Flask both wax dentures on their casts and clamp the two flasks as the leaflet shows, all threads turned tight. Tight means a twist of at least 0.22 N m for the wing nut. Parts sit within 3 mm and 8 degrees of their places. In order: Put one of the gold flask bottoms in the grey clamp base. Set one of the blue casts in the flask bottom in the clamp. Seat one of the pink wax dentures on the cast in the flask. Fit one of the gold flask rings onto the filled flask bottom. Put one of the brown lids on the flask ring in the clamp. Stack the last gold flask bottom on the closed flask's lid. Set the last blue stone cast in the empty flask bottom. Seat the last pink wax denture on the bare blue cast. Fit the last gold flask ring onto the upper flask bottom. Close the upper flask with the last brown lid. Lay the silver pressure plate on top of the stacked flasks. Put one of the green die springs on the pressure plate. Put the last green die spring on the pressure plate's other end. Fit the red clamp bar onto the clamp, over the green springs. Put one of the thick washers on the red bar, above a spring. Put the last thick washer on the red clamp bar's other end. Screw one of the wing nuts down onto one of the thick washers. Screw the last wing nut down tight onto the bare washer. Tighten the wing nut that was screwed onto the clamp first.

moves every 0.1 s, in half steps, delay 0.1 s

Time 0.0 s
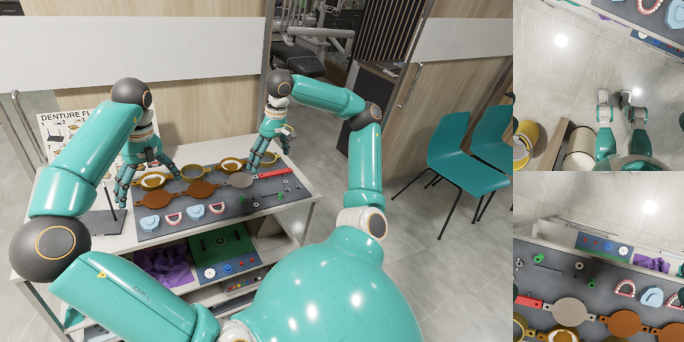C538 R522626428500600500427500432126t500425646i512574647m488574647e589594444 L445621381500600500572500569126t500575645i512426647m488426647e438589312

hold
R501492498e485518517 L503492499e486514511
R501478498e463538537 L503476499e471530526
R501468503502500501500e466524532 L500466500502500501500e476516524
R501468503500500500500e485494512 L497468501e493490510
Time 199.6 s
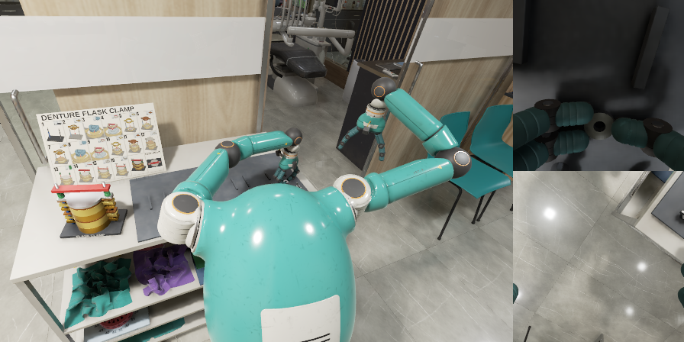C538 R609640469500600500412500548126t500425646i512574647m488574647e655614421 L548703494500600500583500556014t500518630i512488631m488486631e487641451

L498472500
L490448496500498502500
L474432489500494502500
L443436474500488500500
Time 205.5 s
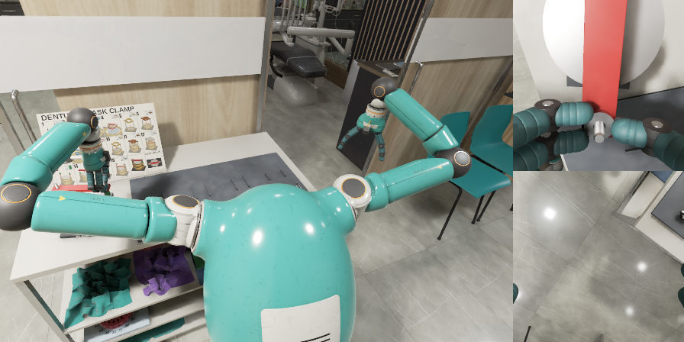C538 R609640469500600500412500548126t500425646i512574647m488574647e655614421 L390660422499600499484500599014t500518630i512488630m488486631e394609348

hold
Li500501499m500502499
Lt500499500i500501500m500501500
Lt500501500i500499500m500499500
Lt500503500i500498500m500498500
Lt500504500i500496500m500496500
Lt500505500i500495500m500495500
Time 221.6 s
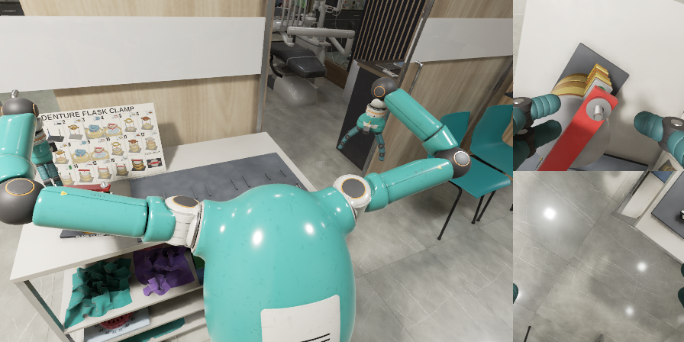C538 R609640469500600500412500548126t500425646i512574647m488574647e655614421 L356653416500600499436500577071t500544644i512455646m488455646e392610353

Lt500516498i500486498m500486498
Li500495499
hold
L500498500t500496500i500505500m500504500
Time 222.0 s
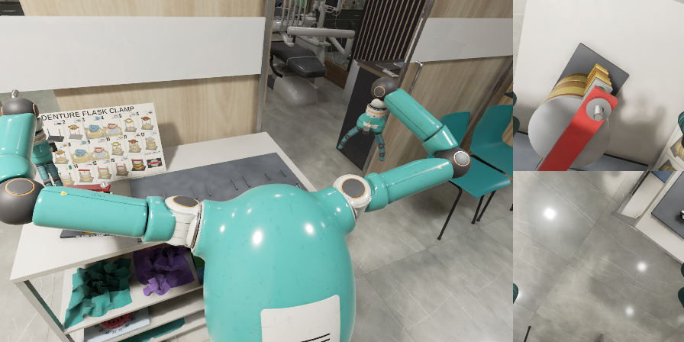C538 R609640469500600500412500548126t500425646i512574647m488574647e655614421 L356653416500600499436500577126t500575646i512427646m488427647e392610353

L500488500t500488500i500513500m500512500
L504476502500502500500t500488500i500512500m500512500
L526466509500508500500t500490500i500512500m500511500
L553466520500514500500t500493500i500512500m500511500
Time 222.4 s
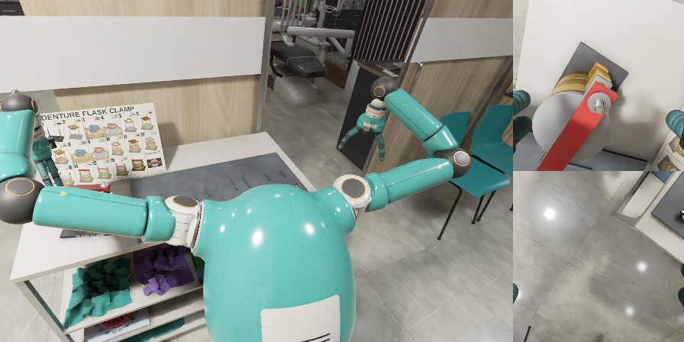C538 R609640469500600500412500548126t500425646i512574647m488574647e655614421 L357650416500600499437500578107t500563646i512439647m488439647e392610353

L583478529500522500500t500495500i500512500m500511500
L605494536500530500500t500495499i500512500m500511500
L614500540500532500500t500493499i500512500m500511500
L616500540500532498500t500492500i500512500m500511500
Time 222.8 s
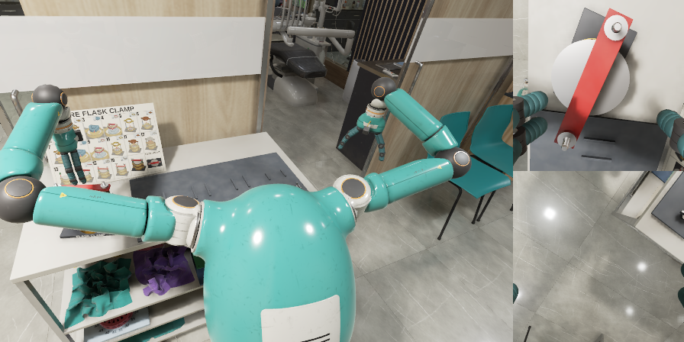C538 R609640469500600500412500548126t500425646i512574647m488574647e655614421 L377646423499600500453500588086t500556646i512454647m488452647e392609353

L616500540500532498500t500491500i500512500m500512500
L616500540500532498500t500491500i500512500m500512500
L616504542500532498500t500491500i500512500m500512500
L614508540500532498500t500491500i500512500m500512500
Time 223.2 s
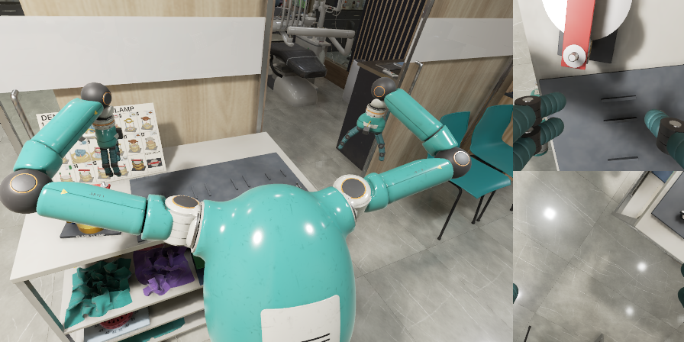C538 R609640469500600500412500548126t500425646i512574647m488574647e655614421 L402646432499600500476500597061t500545646i512468647m488466647e390611361

L614514540500532498500t500489500i500511500m500513500e493516584
L614520540500530498500t500488500i500505500m500506500
L614526540500530498500t500488500i500504500m500506500
L610532538500530498500t500488500
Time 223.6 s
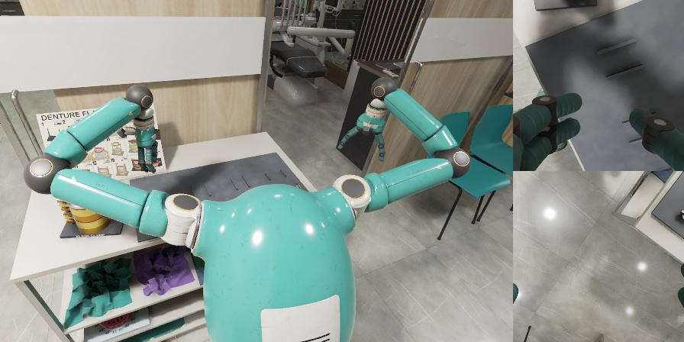C538 R609640469500600500412500548126t500425646i512574647m488574647e654614421 L427649441499600500499500600037t500532646i512479647m488478647e388615380

L610534538500530498500t500498499i500503499m500503499
L610534538500530498500t500497499i500505499m500505499
L610534538500530500500t500499500i500501500m500501500e546518610
L610534538500530500500t500495499i500502499m500502499e556512604
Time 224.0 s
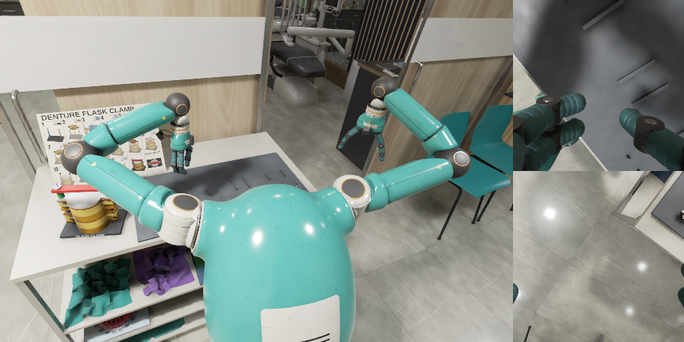C538 R609640469500600500412500548126t500425646i512574647m488574647e654614421 L452657450500600500522501597026t500525645i512483646m488482646e394620405

L610534538500530498500t500495499m500502499e562498592
L610534538502530498500t500498500i500498500m500498500e571502587
L610534538502532498500i500499501m500499501e577514585
L610534538500532498500t500499500i500501500m500501500e587518581
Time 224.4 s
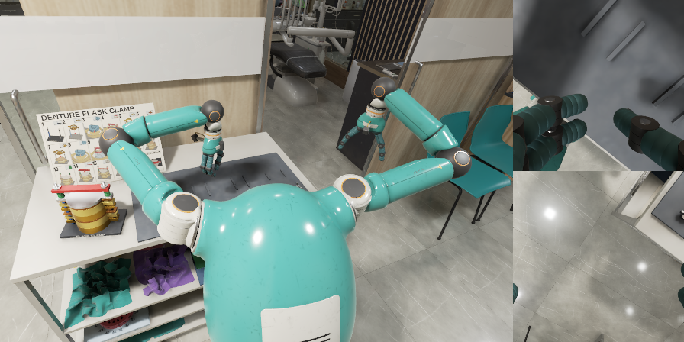C538 R609640469500600500412501548126t500425646i512574647m488574647e655614421 L476665459499600500544500590021t500521645i512483646m488483646e408621427

L612534538500530500500e591518573
L612532538502530500500t500499500i500499500m500499500
L610534538502530498500t500500501
L608534538502530498500
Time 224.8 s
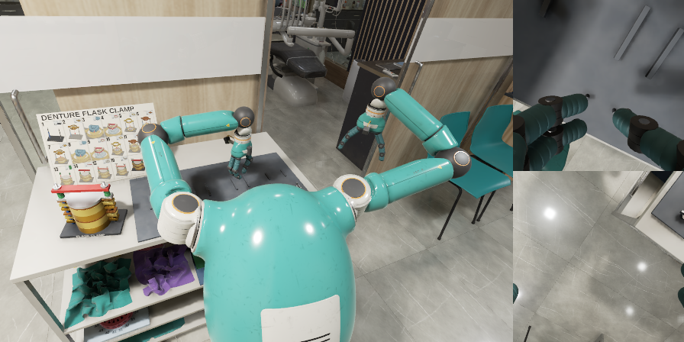C538 R609640469500600500412500548126t500425646i512574647m488574647e655614421 L501672467499600499564501576020t500520645i512483646m488483646e429625444

L610534538502530498500i500498501
L610534538502530498500
L610534538502530500500
L606532538502528500500
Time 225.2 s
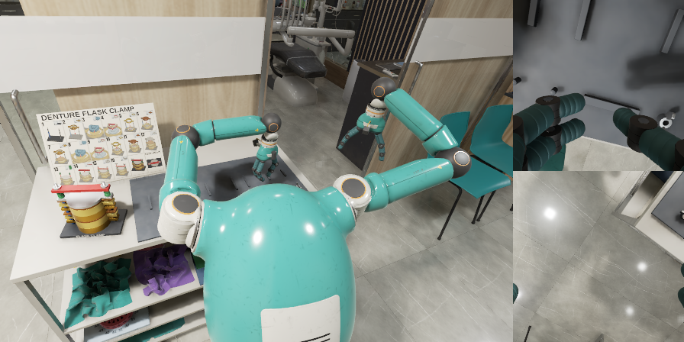C538 R609640469500600500412501548126t500425646i512574647m488574647e655614421 L526680476499600499580501559022t500520646i512481647m488482646e453629452

L595528534502526498500
L579524529502522498500
L553518520502516498500
L531510513502508498500
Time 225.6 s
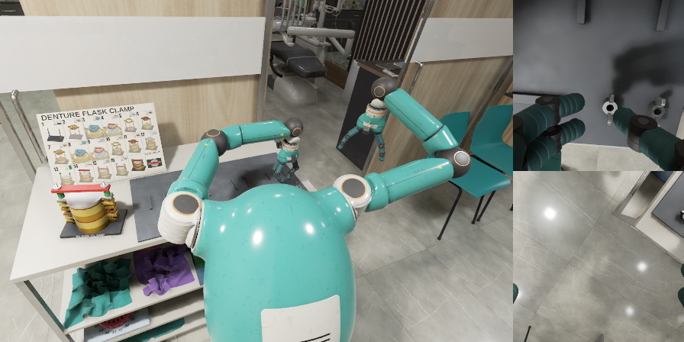C538 R609640469500600500412500548126t500425646i512574647m488574647e655614421 L545686482499600499590501544022t500520646i512481647m488482646e476632453

L512504508500504498500
L502500502500502500500
hold
hold
